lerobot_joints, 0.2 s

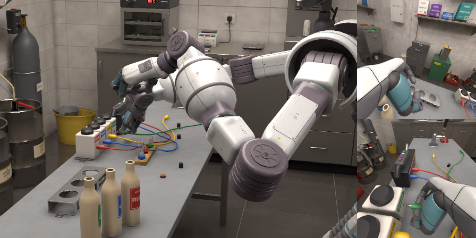R joints 98 19 -88 62 44 -80 148, 968 -105 838, 43 26 -87, 9 -97 -24, 4, tips 25 39 133, 28 71 136, 9 56 77. L joints 26 69 22 136 54 -83 95, 602 416 1180, 47 -43 -77, -67 -74 1, 14, tips 24 -34 133, 26 -82 135, 9 -55 92. Torso joints 464. Base. Camera -270 1814 1586, 43 -86 -28, -89 -46 1
{"right_j1.pos": 98.4, "right_j2.pos": 18.6, "right_j3.pos": -88.5, "right_j4.pos": 62.5, "right_j5.pos": 44.1, "right_j6.pos": -80.3, "right_j7.pos": 147.6, "right_grip.pos": 3, "right_thumb_x.pos": 25.3, "right_thumb_y.pos": 39.1, "right_thumb_z.pos": 132.9, "right_index_x.pos": 27.7, "right_index_y.pos": 70.9, "right_index_z.pos": 135.6, "right_middle_x.pos": 8.7, "right_middle_y.pos": 56.3, "right_middle_z.pos": 77.4, "left_j1.pos": 26.2, "left_j2.pos": 69.3, "left_j3.pos": 21.9, "left_j4.pos": 135.5, "left_j5.pos": 54.3, "left_j6.pos": -83.1, "left_j7.pos": 95.4, "left_grip.pos": 12, "left_thumb_x.pos": 24.2, "left_thumb_y.pos": -34.2, "left_thumb_z.pos": 133.5, "left_index_x.pos": 25.7, "left_index_y.pos": -82.3, "left_index_z.pos": 135.2, "left_middle_x.pos": 8.8, "left_middle_y.pos": -54.6, "left_middle_z.pos": 92.4, "t1.pos": 463.8, "forward.pos": 0.0, "left.pos": 0.0, "turn_left.pos": 0.0}

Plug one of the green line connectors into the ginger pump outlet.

{"right_j1.pos": 98.4, "right_j2.pos": 18.6, "right_j3.pos": -88.5, "right_j4.pos": 62.5, "right_j5.pos": 44.1, "right_j6.pos": -80.3, "right_j7.pos": 147.6, "right_grip.pos": 0, "right_thumb_x.pos": 27.0, "right_thumb_y.pos": 50.0, "right_thumb_z.pos": 129.1, "right_index_x.pos": 28.6, "right_index_y.pos": 62.0, "right_index_z.pos": 131.1, "right_middle_x.pos": 8.7, "right_middle_y.pos": 56.2, "right_middle_z.pos": 77.5, "left_j1.pos": 26.2, "left_j2.pos": 69.3, "left_j3.pos": 21.9, "left_j4.pos": 135.5, "left_j5.pos": 54.3, "left_j6.pos": -83.1, "left_j7.pos": 95.4, "left_grip.pos": 11, "left_thumb_x.pos": 24.2, "left_thumb_y.pos": -34.1, "left_thumb_z.pos": 133.6, "left_index_x.pos": 25.8, "left_index_y.pos": -82.7, "left_index_z.pos": 135.3, "left_middle_x.pos": 8.8, "left_middle_y.pos": -54.6, "left_middle_z.pos": 91.6, "t1.pos": 463.8, "forward.pos": 0.0, "left.pos": 0.0, "turn_left.pos": 0.0}
